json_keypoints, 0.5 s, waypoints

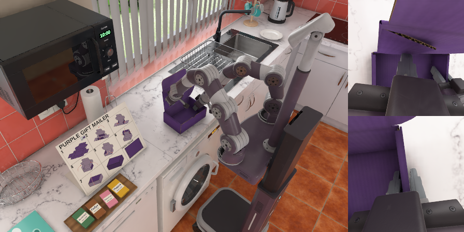R 501 -92 938, 49 -12 -86, -1 -99 13, 19. L 559 77 1050, 44 -32 -84, -18 -95 27, 0. Base. Camera -305 1007 2137, 49 -54 -69, -72 -69 2
{"right": {"points": [442.0, -78.6, 1042.1, 501.1, -73.3, 936.1, 500.6, -111.6, 940.9]}, "left": {"points": [506.1, 116.4, 1150.0, 557.0, 68.0, 1052.2, 560.6, 86.9, 1046.8]}, "base": [0.0, 0.0, 0.000]}

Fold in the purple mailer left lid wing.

{"right": {"points": [439.9, -72.2, 1049.2, 501.6, -64.7, 942.8, 499.2, -119.9, 952.3]}, "left": {"points": [481.2, 113.5, 1150.4, 524.0, 50.9, 1052.7, 533.1, 108.4, 1038.2]}, "base": [0.1, 0.1, 0.000]}
